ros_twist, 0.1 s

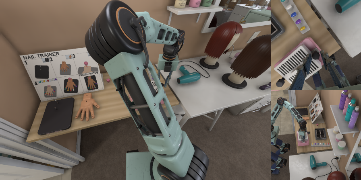R 465 -60 125, -1 0 -100, -20 -98 0, 35. Base. Camera -1 131 599, 66 -3 -75, -5 -100 0

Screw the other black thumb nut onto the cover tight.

twist: {linear: {x: 0.007, y: 0.001, z: -0.003}, angular: {x: 0.03, y: -0.03, z: 2.13}}
gripper: {position: 0.035}
cmd_vel: {linear: {x: 0.000, y: 0.000}, angular: {z: 0.00}}
